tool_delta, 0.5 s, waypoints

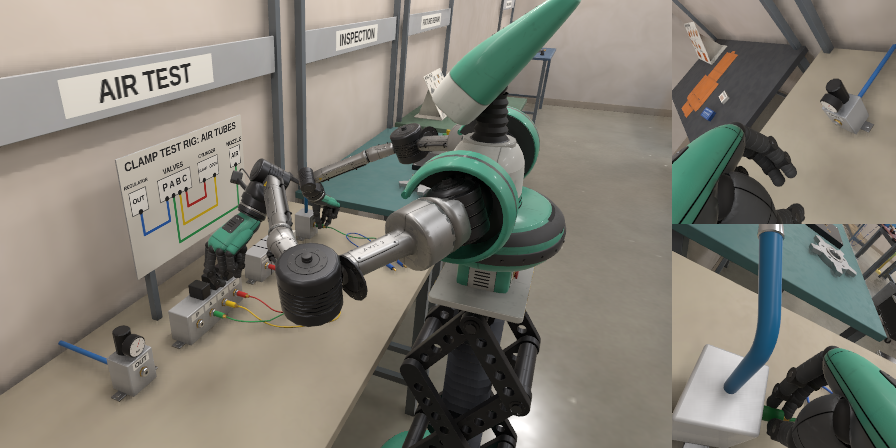R -36 743 1534, -6 100 3, 64 1 76, 5, tips 15 36 125, 25 57 126, 6 56 126, -10 43 56, -22 42 51. L -213 544 876, 0 100 0, 75 0 66, 24, tips 15 -27 124, 24 -66 125, 6 -66 125, -10 -41 66, -21 -39 60. Base. Camera 798, 1 44 90, 100 -1 0

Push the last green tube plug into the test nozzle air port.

R497501495500499500512t500492499i499510499m500511499r500498508l500499506 L504532510500500512501t500501500i500501500m500499500r500500499l501500499
